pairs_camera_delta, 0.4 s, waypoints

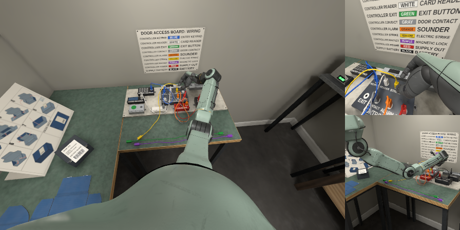R 56 -202 925, -60 50 62, -11 -82 55, 11, tips 20 34 148, 21 78 150, 8 51 82, -13 50 73. Base. Head 14 53. Camera 1568, 0 -60 -80

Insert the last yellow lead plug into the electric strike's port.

position x=-15 y=-17 z=-76 rotation rx=-1.4 ry=-5.0 rz=-5.4 grip=+1 thumb thumb_x=-1 thumb_y=+0 thumb_z=+0 index index_x=+0 index_y=+1 index_z=+0 middle middle_x=+0 middle_y=+1 middle_z=+4 ring ring_x=+0 ring_y=-1 ring_z=+6 | base forward=+0 left=+0 turn_left=+0.0 | head pan=-0.1 tilt=+0.0
